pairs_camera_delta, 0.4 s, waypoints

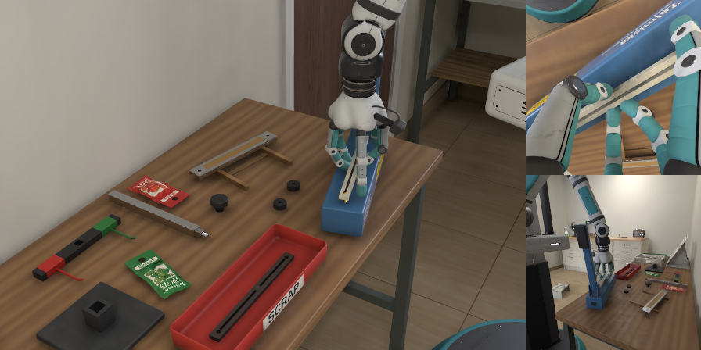R 174 -24 1220, 2 84 55, -96 -14 26, 16, tips 0 -16 145, 90 -29 145, 9 13 145, -9 13 145, -89 -29 145. Base. Camera 731, -3 -84 -54

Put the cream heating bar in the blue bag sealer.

position x=+0 y=+4 z=+2 grip=-15 thumb thumb_x=+0 thumb_y=+13 thumb_z=-8 index index_x=+0 index_y=-1 index_z=-1 middle middle_x=-2 middle_y=-10 middle_z=-5 ring ring_x=+2 ring_y=-11 ring_z=-5 little little_x=-1 little_y=-1 little_z=+0 | base forward=+0 left=+0 turn_left=+0.0
